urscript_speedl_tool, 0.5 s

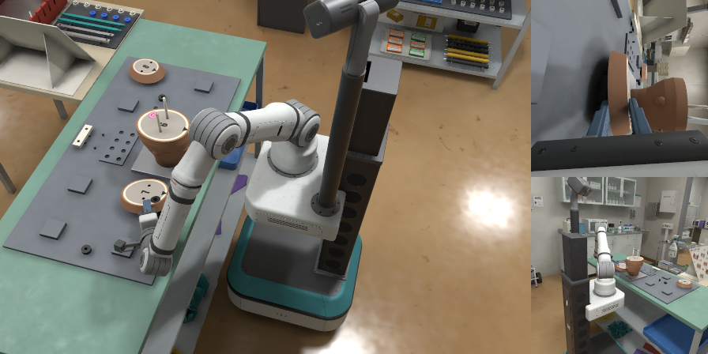R -304 1237 830, -26 29 92, -8 -96 28, 27. Base. Camera 1293, 2 79 61, 100 -3 0

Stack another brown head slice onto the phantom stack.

speedl(in_tool([0.001, 0.080, -0.038, -0.17, -0.01, 0.00]), a=5)
rq_move(220)
set_base([0.000, 0.000, 0.000])
